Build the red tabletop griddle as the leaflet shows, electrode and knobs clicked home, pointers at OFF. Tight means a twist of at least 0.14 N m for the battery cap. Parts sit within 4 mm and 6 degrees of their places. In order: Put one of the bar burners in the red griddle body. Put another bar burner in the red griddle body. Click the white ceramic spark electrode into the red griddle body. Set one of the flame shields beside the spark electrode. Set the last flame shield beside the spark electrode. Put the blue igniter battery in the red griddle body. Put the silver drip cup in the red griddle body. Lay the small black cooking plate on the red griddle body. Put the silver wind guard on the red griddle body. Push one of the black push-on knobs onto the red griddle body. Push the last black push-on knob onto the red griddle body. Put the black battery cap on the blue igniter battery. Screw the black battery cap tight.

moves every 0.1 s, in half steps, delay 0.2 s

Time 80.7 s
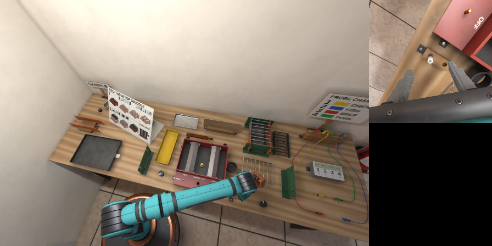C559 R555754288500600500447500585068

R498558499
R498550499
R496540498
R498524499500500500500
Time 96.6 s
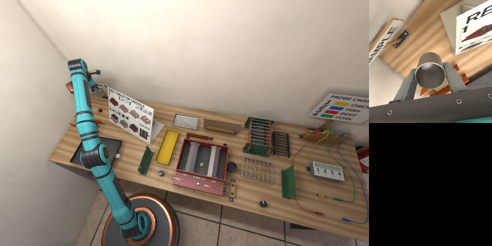C559 R324717453494600507573509432050

R593452380498508499500
R598474376498512499500
R599486372500516500500
R601494373498520499500
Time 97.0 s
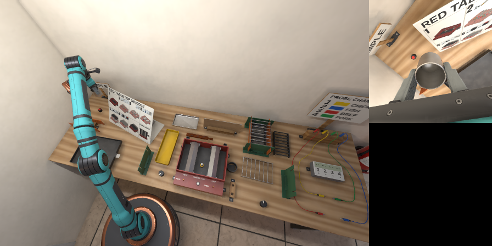C559 R337702437494600506571509431050

R603498374498520499500
R606498377498522499500
R609498381499522497500
R612496382499522497500
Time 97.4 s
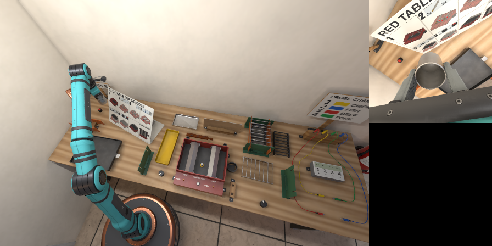C559 R352701418494600506565508424050

R617496387499520497500
R621496391498520499500
R625496397498520499500
R627498403498522499500
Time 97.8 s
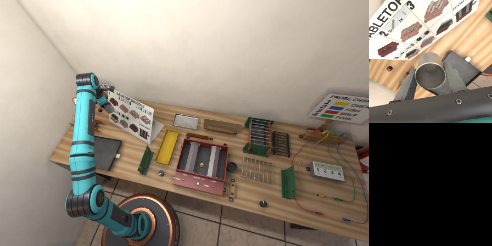C559 R370701401496600506556507417050

R632496407496522498500
R635498413496522498500
R637496418496522498500
R631498428499520497500
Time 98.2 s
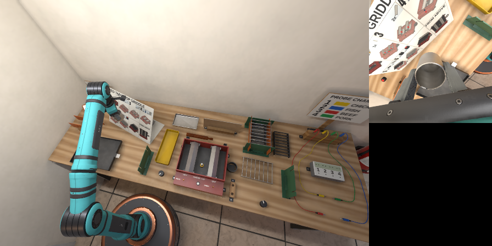C559 R389701386496600506546507412050

R619496439499518497500
R594496454499514497500
R568496468
R540498481
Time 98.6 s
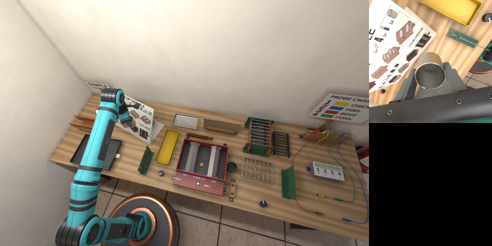C559 R407701375497600505537506407050

R519498491
hold
R501496498500502500500
hold
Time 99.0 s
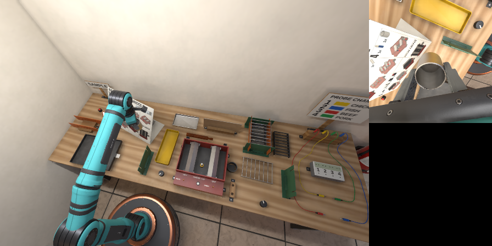C559 R418701370498600505533505406050

hold
hold
R501498498
hold
